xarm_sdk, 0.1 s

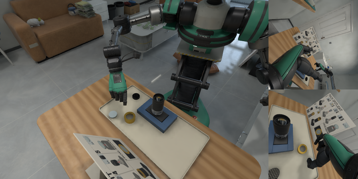R 606 -252 138, -3 3 -100, 82 58 -1, 37, tips 16 10 118, 15 81 113, 7 44 74, -10 41 66, -22 40 59. L 495 239 334, 12 -98 17, -95 -6 32, 96, tips 15 12 123, 21 -106 124, 4 -106 125, -13 -107 122, -28 -104 102. Base. Camera 991 11 667, -62 -33 -71, -44 90 -3
right.set_servo_cartesian([606.1, -251.8, 137.6, -179.4, -2.4, 125.2])
right.set_gripper_position(329)
right.move_thumb(15.7, 10.0, 118.4)
right.move_index(15.3, 80.7, 112.9)
right.move_middle(6.6, 43.7, 74.1)
right.move_ring(-10.0, 40.6, 66.0)
right.move_little(-21.5, 39.5, 59.4)
left.set_servo_cartesian([495.1, 239.0, 334.2, 61.6, -68.8, 33.7])
left.set_gripper_position(850)
left.move_thumb(15.0, 12.0, 123.1)
left.move_index(21.1, -105.6, 124.2)
left.move_middle(4.0, -106.2, 125.3)
left.move_ring(-12.6, -106.9, 121.5)
left.move_little(-28.1, -104.4, 102.2)
base.move(0.0, 0.0, 0.0)

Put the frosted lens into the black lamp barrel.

right.set_servo_cartesian([616.9, -276.4, 113.2, -179.6, -3.1, 134.2])
right.set_gripper_position(200)
right.move_thumb(15.7, 24.0, 113.4)
right.move_index(16.3, 70.7, 112.0)
right.move_middle(6.6, 43.7, 71.1)
right.move_ring(-9.9, 40.6, 63.0)
right.move_little(-21.5, 39.5, 57.4)
left.set_servo_cartesian([495.2, 239.0, 334.1, 61.6, -68.8, 33.7])
base.move(-0.2, 0.0, 0.0)
